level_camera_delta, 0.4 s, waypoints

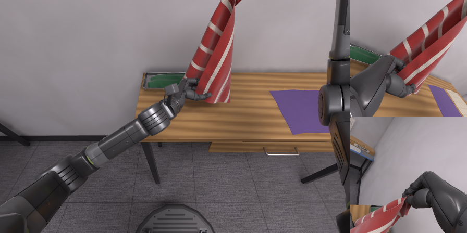R 128 106 476, -50 82 28, -72 -57 39, 0, tips 12 42 124, 22 47 125, 4 51 126, -12 47 122, -27 49 109. L 108 373 402, 94 27 22, 20 10 -97, 23, tips 15 -28 125, 21 -66 125, 4 -66 125, -13 -65 122, -28 -68 109. Base. Head 0 50. Camera 1378, 0 79 61, 100 0 0

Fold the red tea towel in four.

R500500500500500500500t506529486i496486493m501490495r500500500l500500500 L495500504500500500485t500492500i500508500m500508500r500510500l500508500 B500500500
